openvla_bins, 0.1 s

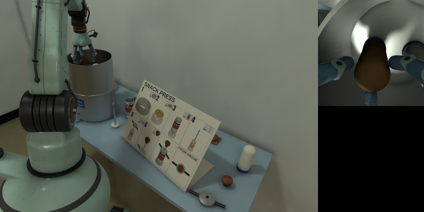R -381 -229 1095, -9 80 59, 46 56 -69, 54, tips 0 -34 146, 30 17 147, -30 18 146. Base. Camera 727, 4 -83 -56

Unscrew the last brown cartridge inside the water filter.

128 128 128 128 131 130 57 128 131 128 126 127 128 130 127 128 128 128 128
